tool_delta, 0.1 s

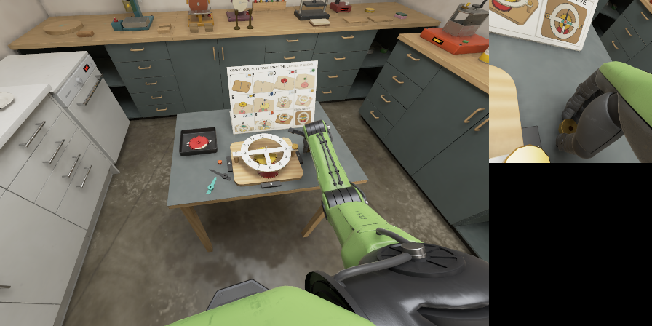R 285 651 590, 0 100 0, 51 0 86, 19, tips 16 29 124, 21 63 125, 3 64 126, -12 59 122. Base. Camera 669, 0 79 61, 100 0 0

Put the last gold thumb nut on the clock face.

R501500486500500502485t500508498i500496499m500496499r500500500
